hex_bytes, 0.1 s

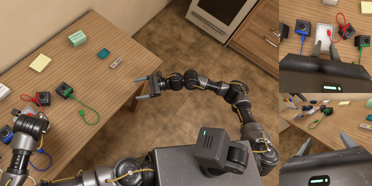R 149 1075 554, -93 34 -11, -11 0 99, 92. L -335 1038 335, -39 84 37, 69 0 73, 28. Camera 1172, 13 89 44, 99 -15 0

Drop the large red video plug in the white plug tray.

done
